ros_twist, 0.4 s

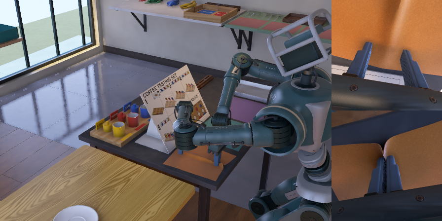R 313 104 13, 1 -1 -100, -1 100 -1, 2. L 483 101 22, 0 1 -100, -1 100 1, 46. Base. Camera -244 1395 1007, 47 -74 -47, -84 -54 0

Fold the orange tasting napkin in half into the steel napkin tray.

right_twist: {linear: {x: 0.000, y: 0.000, z: 0.000}, angular: {x: 0.00, y: 0.00, z: 0.00}}
right_gripper: {position: 0.005}
left_twist: {linear: {x: -0.001, y: -0.001, z: -0.011}, angular: {x: 0.00, y: 0.00, z: 0.00}}
left_gripper: {position: 0.046}
cmd_vel: {linear: {x: 0.000, y: 0.000}, angular: {z: 0.000}}
